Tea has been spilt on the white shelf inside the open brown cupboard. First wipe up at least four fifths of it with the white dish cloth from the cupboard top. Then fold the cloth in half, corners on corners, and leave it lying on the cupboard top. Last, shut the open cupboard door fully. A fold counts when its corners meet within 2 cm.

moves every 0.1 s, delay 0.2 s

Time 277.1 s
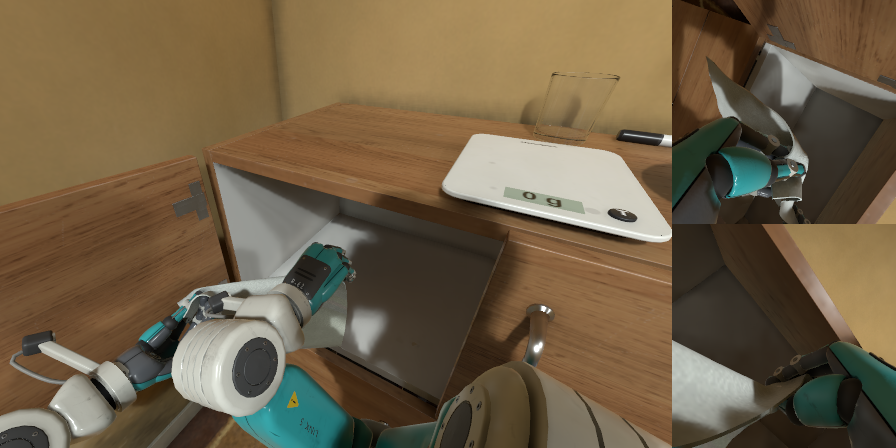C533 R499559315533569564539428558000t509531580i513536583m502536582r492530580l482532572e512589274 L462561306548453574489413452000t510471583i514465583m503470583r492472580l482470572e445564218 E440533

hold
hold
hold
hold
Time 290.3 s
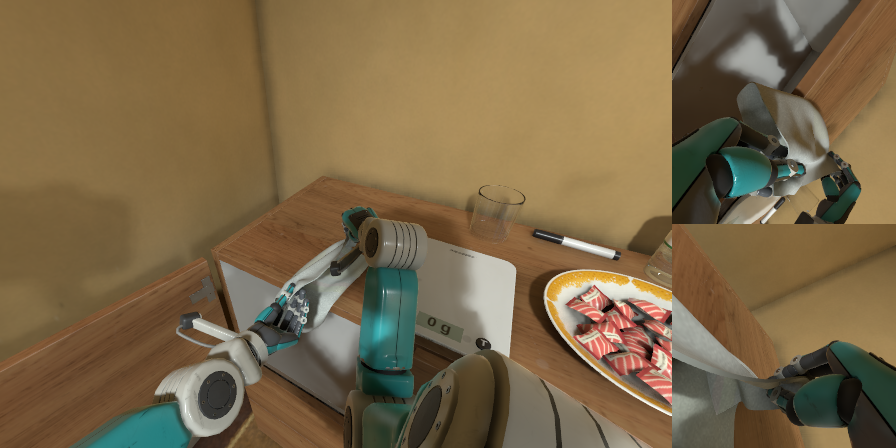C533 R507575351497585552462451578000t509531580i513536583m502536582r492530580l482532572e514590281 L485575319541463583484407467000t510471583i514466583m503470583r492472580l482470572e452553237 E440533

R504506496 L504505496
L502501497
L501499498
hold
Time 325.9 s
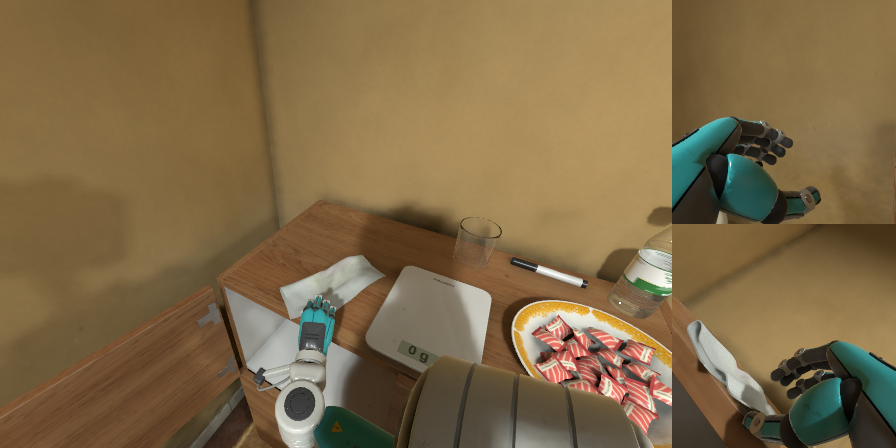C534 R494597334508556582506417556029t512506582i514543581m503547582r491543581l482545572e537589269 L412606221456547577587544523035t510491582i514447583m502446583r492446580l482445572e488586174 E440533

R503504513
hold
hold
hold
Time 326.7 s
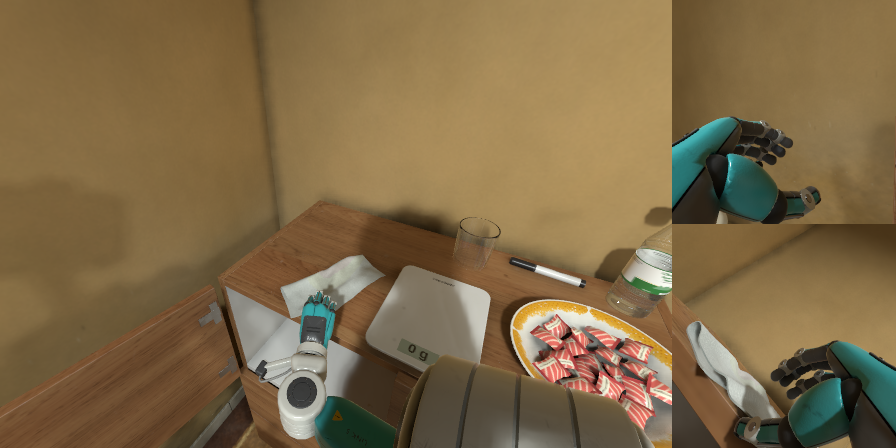C533 R494597337508557581506418557034t514501582i514543581m503547582r491543581l482544572e536589272 L413606222456547577587544523035t510491582i514447583m502446583r492446580l482445572e489587176 E440533

hold
hold
hold
hold
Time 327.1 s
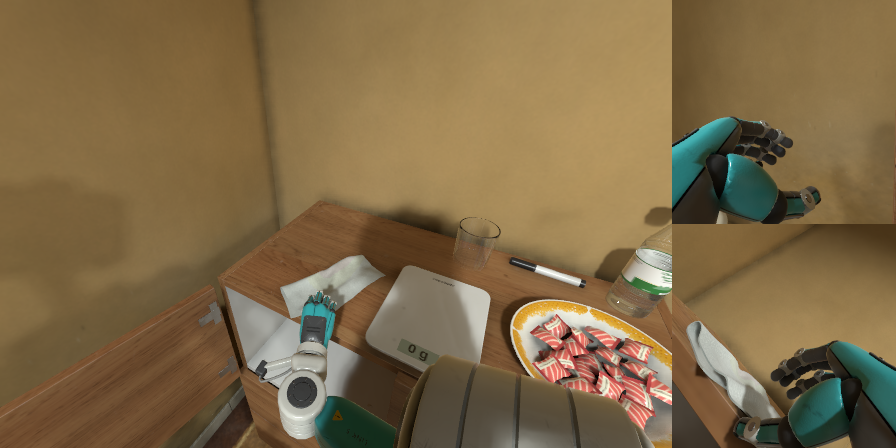C533 R494597337508558581506418557034t514501582i514543581m503547582r491543581l482544572e536589272 L413606222456547577587544523035t510491582i514447583m502446583r492446580l482445572e489587176 E440533

hold
hold
hold
hold
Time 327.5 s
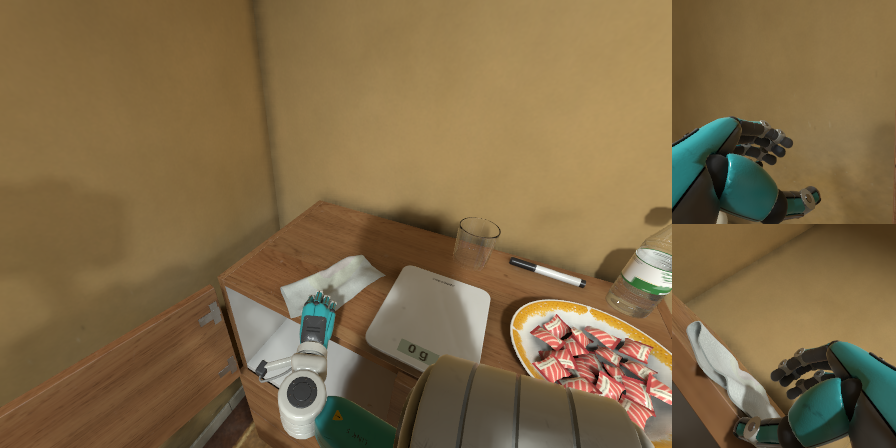C533 R494597337508558581506418557035t514500582i514543581m503547582r491543581l482544572e536589272 L413606222456547577587544523035t510491582i514447583m502446583r492446580l482445572e489587176 E440533

hold
hold
hold
hold
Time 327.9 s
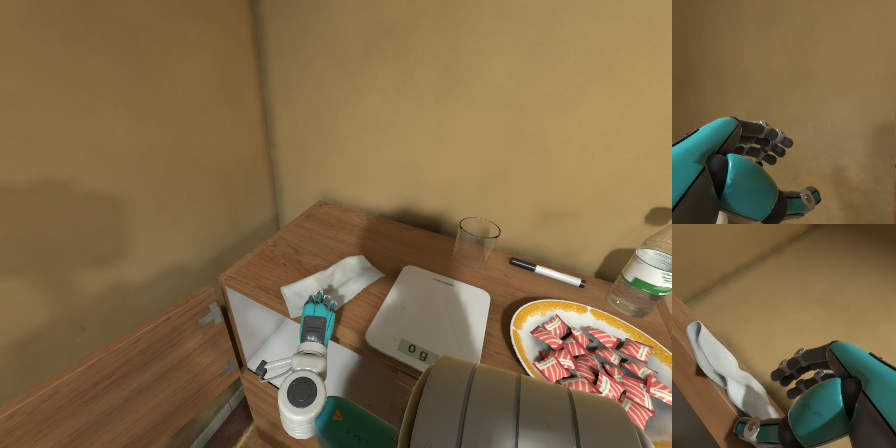C533 R494597337508558581506418557035t514500582i514543581m503547582r491543581l482544572e536589272 L413606222456547577587544523035t510491582i514447583m502446583r492446580l482445572e489587176 E440533

hold
hold
hold
hold
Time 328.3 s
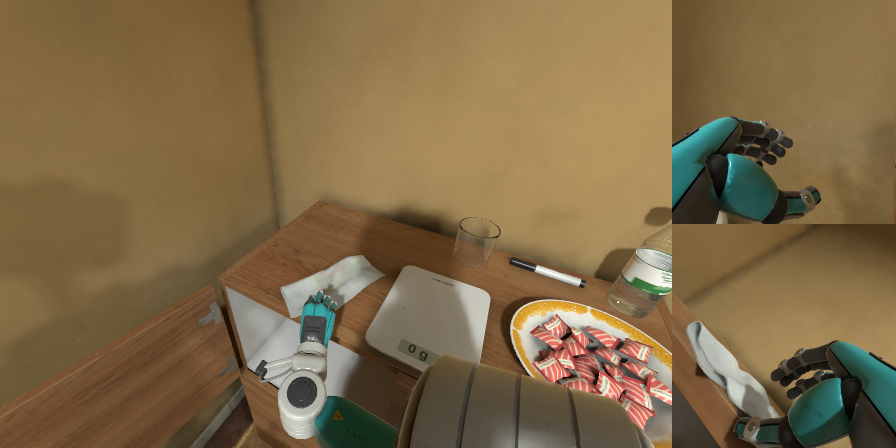C533 R494597337508558581506418557035t514500582i514543581m503547582r491543581l482544572e536589272 L413606222456547577587544523035t510491582i514447583m502446583r492446580l482445572e489587176 E440533

hold
hold
hold
hold
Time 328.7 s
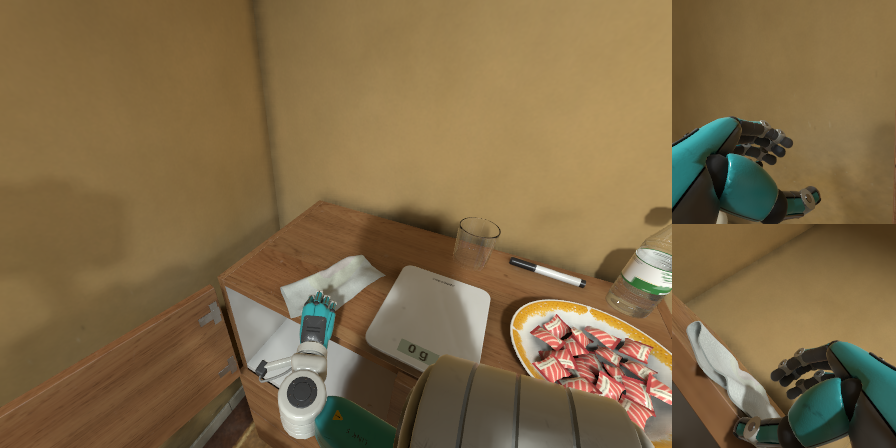C533 R494597337508558581506418557035t514500582i514543581m503547582r491543581l482544572e536589272 L413606222456547577587544523035t510491582i514447583m502446583r492446580l482445572e489587176 E440533

hold
hold
hold
hold
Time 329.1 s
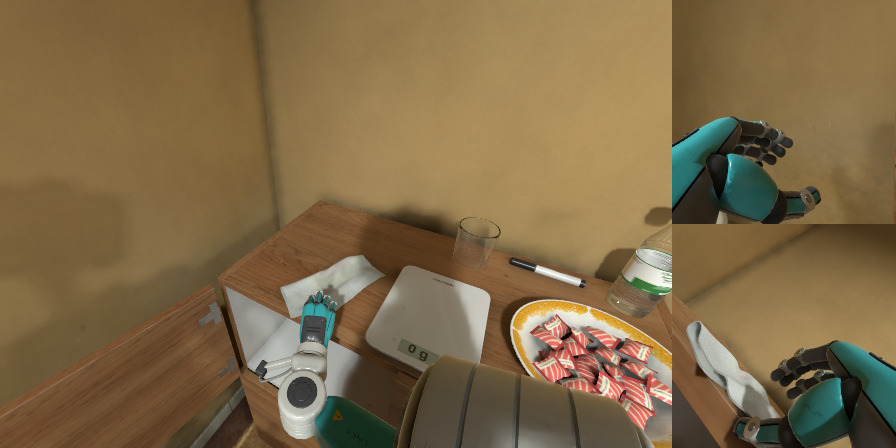C533 R494597337508558581506418557035t514500582i514543581m503547582r491543581l482544572e536589272 L413606222456547577587544523035t510491582i514447583m502446583r492446580l482445572e489587176 E440533

hold
R502502505
R502502502
R501501499
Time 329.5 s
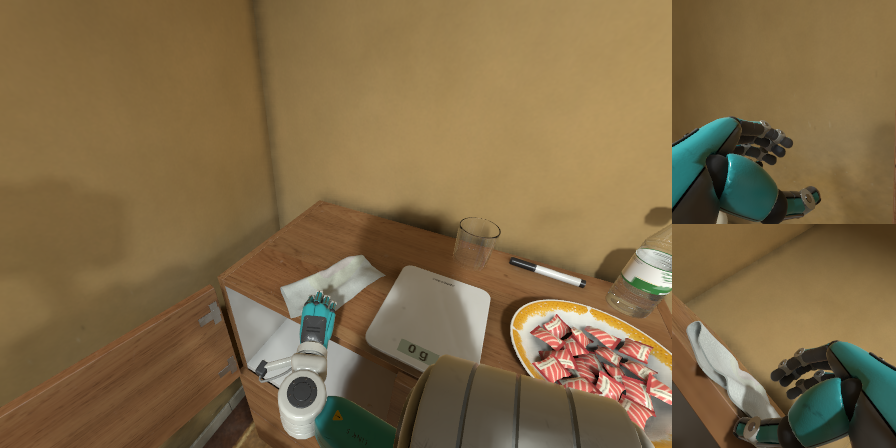C533 R494597337508558581506418557035t514500582i514543581m503547582r491543581l482544572e536589272 L413606222456547577587544523035t510491582i514447583m502446583r492446580l482445572e489587176 E440533

R501500496
R501499494
R501498493
R501498495i500499500m500499500r500499500l500499500
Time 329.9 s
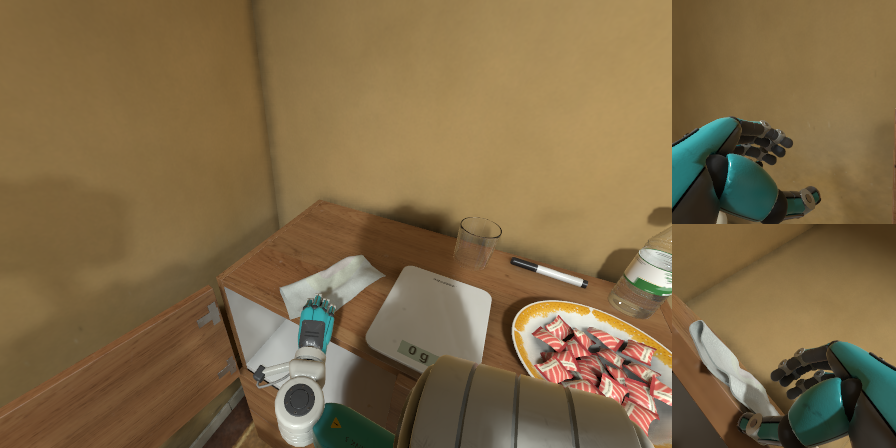C534 R494597335508557582506418557030t514505582i514543581m503547582r491543581l482544572e536589269 L413606221456547577587544523035t510491582i514447583m502446583r492446580l482445572e489586174 E440533

Rt499497501i500505501m500501501r500505500l500505500
hold
hold
hold
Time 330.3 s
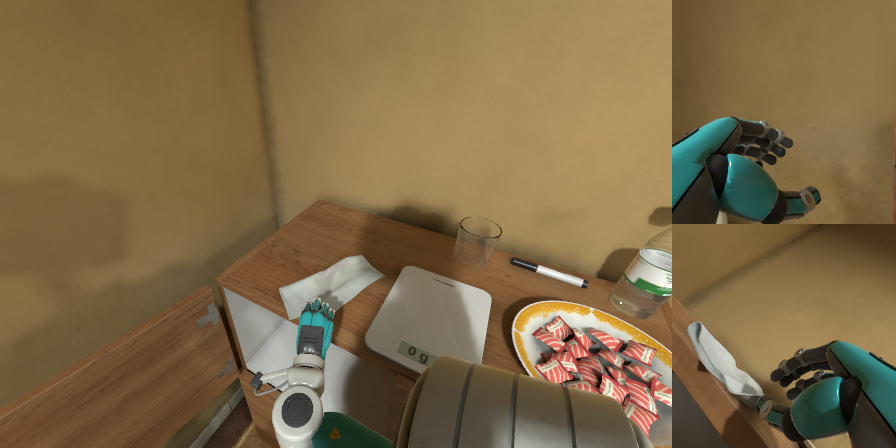C533 R491600330509556582506417555016t511519581i514543582m503547582r491543581l482545572e533593264 L409609219457547577587544522035t510491582i514447583m502446583r492446580l482445572e485589170 E440533

R501499501
R501497503t500499500
R501497505
R501499505
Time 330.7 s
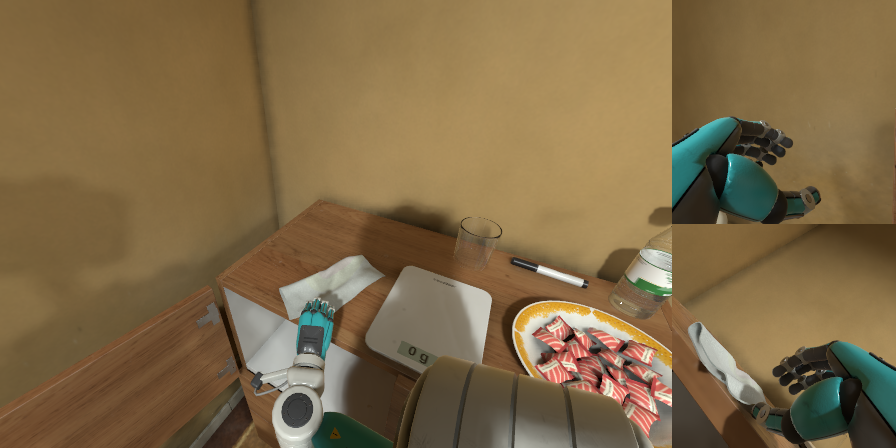C533 R491600330509556583506417555023t510515582i514548582m503548583r491548581l482549572e534592264 L409609219457547577587544522035t510491582i514447583m502446583r492446580l482445572e485589171 E440533

R502500505
R502500505
R502501506
R501502506
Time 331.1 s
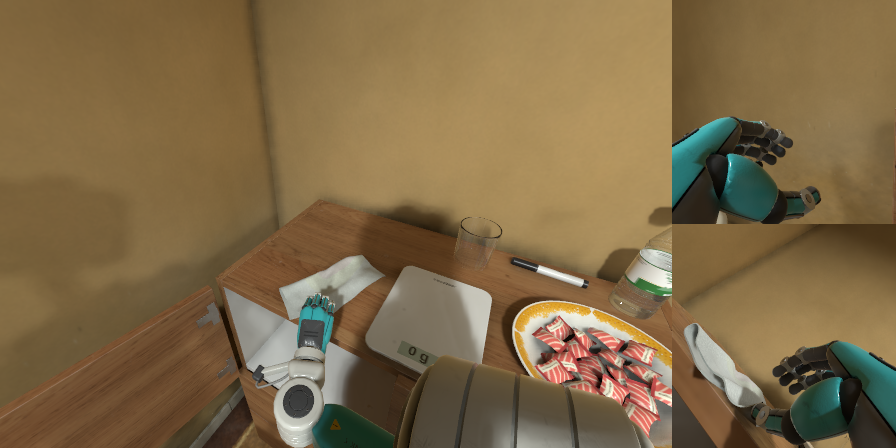C533 R491599333509556583506417555024t510514582i514548582m503548583r491548581l482549572e533592266 L409609219457547577587544522035t510491582i514447583m502446583r492446580l482445572e485589171 E440533

R501503505
R502503504
hold
R501500501
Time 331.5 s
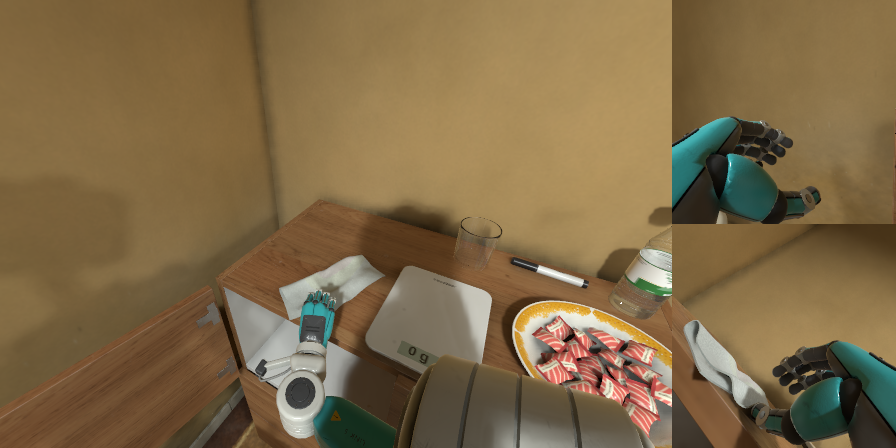C533 R492600335509556583506417555024t510514582i514548582m503548583r491548581l482549572e533592267 L409609219457547577587544522035t510491582i514447583m502446583r492446580l482445572e485589171 E440533

hold
hold
hold
hold
